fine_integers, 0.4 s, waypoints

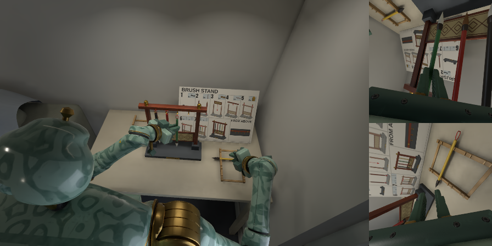R 455 -460 144, 65 29 -71, -55 -46 -69, 20. L 523 -193 251, 67 -56 -49, 64 77 -1, 8. Base. Camera -23 -257 893, 67 3 -74, 6 -100 2
45457,-45977,14387,-21813,11226,-6337,1978,52250,-19316,25076,7100,19915,-4231,847,0,0,0

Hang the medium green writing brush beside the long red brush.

48353,-51312,6372,-18412,16763,-7245,1978,52259,-19317,25077,7098,19912,-4233,0,-5,2,1
